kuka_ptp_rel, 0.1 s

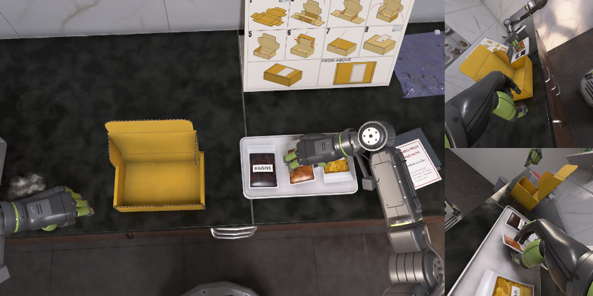R joints 46 42 -33 69 97 -87 -75, 517 -262 878, 2 16 -99, 8 98 16, 21, tips 16 31 122, 23 66 124, 6 67 124, -10 43 56, -22 42 51. L joints 99 77 -107 103 135 -53 -68, 425 275 967, 7 -20 -98, -26 94 -21, 18, tips 15 -24 124, 15 -69 125, 7 -44 74, -10 -40 67, -22 -39 59. Torso joints 419. Base. Camera 253 -22 1842, 33 -4 -94, -11 -99 1

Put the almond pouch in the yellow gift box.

R: PTP_REL {A1 0.06, A2 0.09, A3 0.04, A4 0.30, A5 0.04, A6 -0.06, A7 0.30}
R: GRIP(10.9)
R: SET_thumb({thumb_x 0.1, thumb_y 1.5, thumb_z -0.1})
L: GRIP(18.2)
